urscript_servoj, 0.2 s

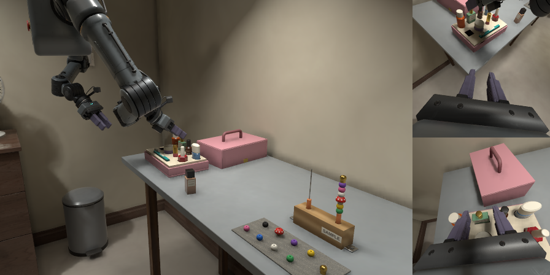R joints 27 33 -97 111 66 -60 -151, 409 -88 123, 77 6 -64, 7 -100 0, 52. L joints 21 58 -127 136 59 -26 -172, 141 103 148, 50 -54 -68, -73 -68 0, 29. Torso joints 538. Base. Camera -67 -1310 453, 43 87 -26, 90 -44 -1
servoj([0.4627, 0.5796, -1.6844, 1.9334, 1.1549, -1.0390, -2.6357]) # right
rq_move(115) # right
servoj([0.3657, 1.0080, -2.2201, 2.3731, 1.0337, -0.4582, -3.0104]) # left
rq_move(177) # left
set_torso([0.538])
set_base([0.000, 0.000, 0.0000])

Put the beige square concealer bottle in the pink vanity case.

servoj([0.4668, 0.6847, -1.6754, 2.0331, 1.1603, -1.0410, -2.6402]) # right
rq_move(107) # right
servoj([0.3651, 1.0069, -2.2198, 2.3731, 1.0349, -0.4592, -3.0116]) # left
set_base([0.000, 0.000, -0.0001])
